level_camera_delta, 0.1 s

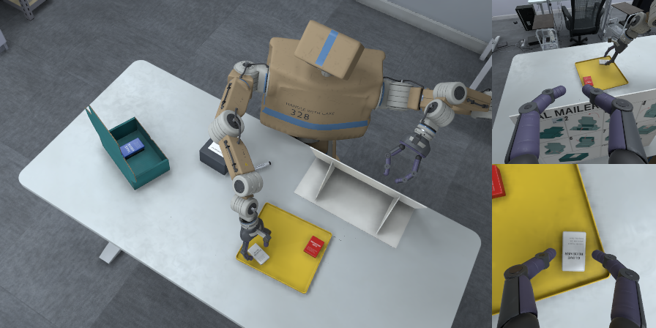R 126 1564 614, 25 93 -27, -73 0 -68, 56, tips 0 -36 146, 0 36 147. L 528 1270 754, -53 57 -63, -76 0 65, 25, tips 0 21 146, 0 -20 146. Base. Camera 1602, 5 85 52, 100 -5 0

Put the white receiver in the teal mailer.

R500518499500500500491t500504500i500496500 L500500500500500500501t500501500i500500500 B500500500
